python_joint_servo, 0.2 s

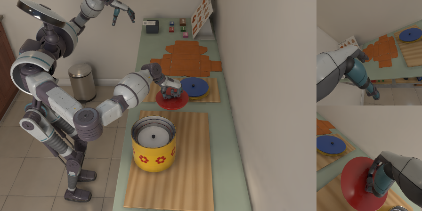R joints 108 46 -84 107 61 -69 52, 771 -116 235, 1 1 -100, 97 23 1, 4, tips 24 40 133, 28 73 135, 9 56 78. L joints 1 65 64 135 71 -109 37, 404 555 369, 0 0 -100, -92 -38 0, 119, tips 21 14 152, 30 -130 154, 6 -130 154. Torso joints 492. Base. Camera 796 -1473 1373, -6 75 -66, 100 6 -2
right.servo_j([1.892, 0.804, -1.465, 1.862, 1.059, -1.202, 0.900])
right.gripper.move(0.004)
right.move_thumb(0.024, 0.040, 0.133)
right.move_index(0.028, 0.073, 0.135)
right.move_middle(0.009, 0.056, 0.078)
left.servo_j([0.018, 1.137, 1.116, 2.349, 1.241, -1.897, 0.642])
left.gripper.move(0.119)
left.move_thumb(0.021, 0.014, 0.152)
left.move_index(0.030, -0.130, 0.154)
left.move_middle(0.006, -0.130, 0.154)
torso.move(0.492)
base.move(0.000, 0.000, 0.000)

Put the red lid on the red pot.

right.servo_j([1.909, 0.902, -1.450, 1.919, 1.098, -1.225, 0.880])
right.gripper.move(0.000)
right.move_thumb(0.026, 0.052, 0.128)
right.move_index(0.029, 0.062, 0.129)
left.servo_j([0.018, 1.138, 1.117, 2.349, 1.241, -1.898, 0.642])
